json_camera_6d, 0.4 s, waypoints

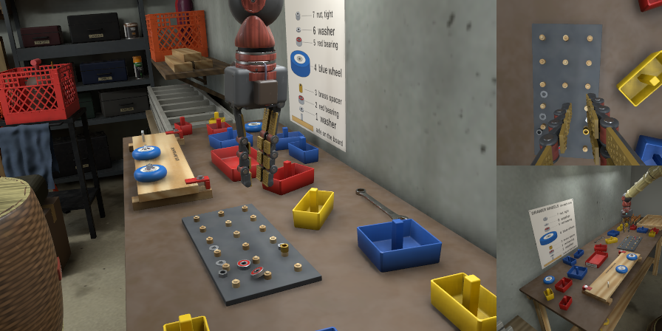R 13 13 783, 0 94 34, 92 -14 38, 21. Base. Camera 387, -7 -95 -31
{"arm": {"position": [0.013, 0.013, 0.783], "rotation": [-0.402, -0.311, 0.861, 0.916, -0.140, 0.377], "gripper": 0.021}, "base": [0.000, 0.000, 0.000]}

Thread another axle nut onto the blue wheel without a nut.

{"arm": {"position": [0.052, 0.077, 0.751], "rotation": [-0.271, -0.293, 0.917, 0.961, -0.141, 0.239], "gripper": 0.021}, "base": [0.000, 0.000, 0.000]}
